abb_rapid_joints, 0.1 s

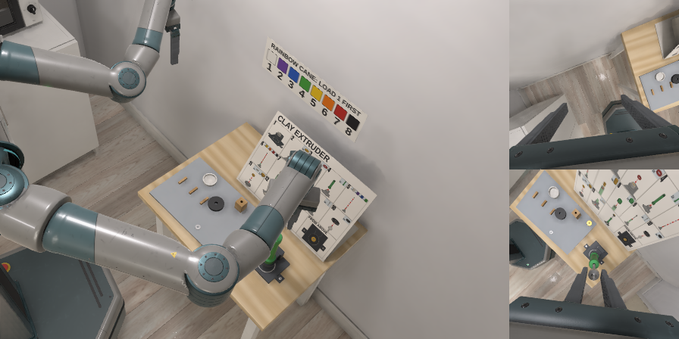R joints 82 51 -82 80 -95 91 157, 678 -424 284, 0 0 -100, 78 -63 -1, 32. L joints 66 -23 51 87 -64 -116 -50, 675 308 310, 0 0 -100, 0 -100 0, 128. Torso joints 806. Base. Camera 146 -857 1434, 39 44 -81, 85 -51 13
T_ROB_R: MoveAbsJ [82.3,51.3,-82.5,79.8,-95.0,90.6,157.2], vmax, fine, tool0;
T_ROB_R: g_MoveTo 31.7;
T_ROB_L: MoveAbsJ [66.3,-23.5,50.8,86.8,-64.0,-115.6,-49.7], vmax, fine, tool0;
T_ROB_L: g_MoveTo 128.0;
Set_torso [806.2];
Set_base [0.0,0.0,0.0];

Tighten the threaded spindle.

T_ROB_R: MoveAbsJ [82.9,51.3,-83.6,79.8,-94.5,90.2,132.3], vmax, fine, tool0;
T_ROB_L: MoveAbsJ [66.4,-23.5,50.8,86.8,-64.1,-115.6,-49.7], vmax, fine, tool0;
Set_torso [805.4];
